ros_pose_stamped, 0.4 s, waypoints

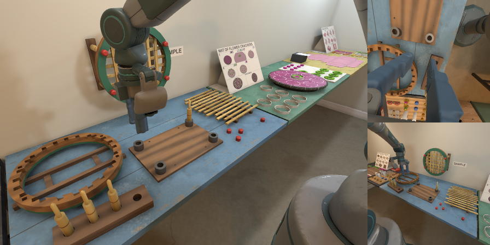R 489 323 222, 0 -1 -100, -100 -1 0, 35. Base. Camera 60 455 516, 71 -45 -54, -53 -85 0
pose: {position: {x: 0.4886, y: 0.3226, z: 0.2216}, orientation: {x: 0.712, y: -0.702, z: 0.001, w: 0.004}}
gripper: {position: 0.0355}
base: {forward: 0.0000, left: 0.0000, turn_left: 0.000}

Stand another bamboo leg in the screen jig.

pose: {position: {x: 0.4141, y: 0.4406, z: 0.2017}, orientation: {x: 0.712, y: -0.702, z: 0.001, w: 0.005}}
